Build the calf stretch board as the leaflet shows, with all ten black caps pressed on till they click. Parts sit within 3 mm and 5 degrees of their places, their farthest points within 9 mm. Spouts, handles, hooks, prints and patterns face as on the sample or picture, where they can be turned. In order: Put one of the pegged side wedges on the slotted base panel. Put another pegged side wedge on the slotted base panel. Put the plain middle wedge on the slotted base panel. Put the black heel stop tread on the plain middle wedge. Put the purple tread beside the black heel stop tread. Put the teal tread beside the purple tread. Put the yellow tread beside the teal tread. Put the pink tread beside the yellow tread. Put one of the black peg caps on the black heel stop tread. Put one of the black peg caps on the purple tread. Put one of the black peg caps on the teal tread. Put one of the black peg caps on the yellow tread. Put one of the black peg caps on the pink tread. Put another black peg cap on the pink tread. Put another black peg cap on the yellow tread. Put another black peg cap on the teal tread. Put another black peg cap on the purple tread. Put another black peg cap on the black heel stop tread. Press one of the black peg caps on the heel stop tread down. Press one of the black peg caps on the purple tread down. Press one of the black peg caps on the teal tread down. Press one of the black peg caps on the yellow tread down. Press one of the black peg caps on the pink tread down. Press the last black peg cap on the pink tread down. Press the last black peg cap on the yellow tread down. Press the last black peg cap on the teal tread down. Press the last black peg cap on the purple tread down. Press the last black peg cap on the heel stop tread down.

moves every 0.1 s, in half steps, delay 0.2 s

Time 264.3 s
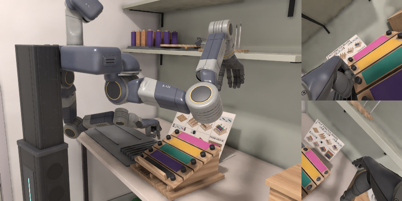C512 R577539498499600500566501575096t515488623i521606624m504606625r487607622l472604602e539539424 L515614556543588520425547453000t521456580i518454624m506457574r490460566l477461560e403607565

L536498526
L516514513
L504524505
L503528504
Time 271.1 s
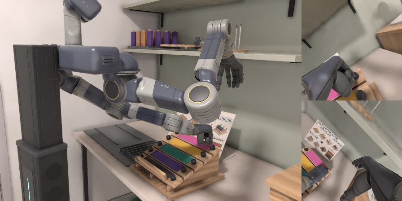C512 R576539498499600500566500575096t515488623i521606624m504606625r487607622l472604602e539539424 L570608518543588520426547452000t521456580i517452624m506457574r490460566l477461560e464574541

L440518464
L444530464i500499500e486522497
L470532480
L495526497
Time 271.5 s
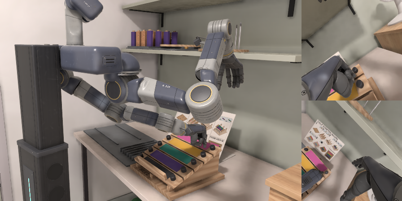C512 R576539498500600500566500575096t515488623i521606624m504606625r487607622l472604602e539539424 L561608512543588520426547452000t521456580i517452625m506457574r490460566l477461560e461578543

L504526505
L506526505i499498501
L503530508i499498501
L503536511
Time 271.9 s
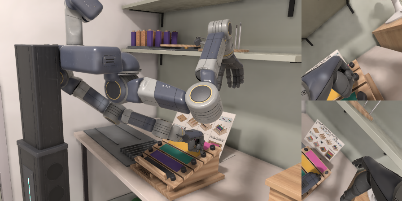C512 R576539498499600500566501575096t515488623i521606624m504606625r487607622l472604602e539539424 L560613511543588520426547452000t521456580i518455623m506457574r490460566l477461560e460580542

L508538506i499496501
L510538503i499497501
L503538504
L497538505
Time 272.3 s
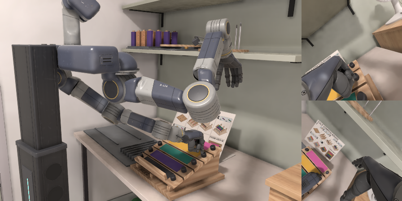C512 R575538498500600500566500575096t515488623i521606624m504606625r487607622l472604602e539539424 L560613510545587521427549452000t521456580i518455623m506457574r490460566l477461560e460580541

Li499496501
Li499496501
Li499495501
hold
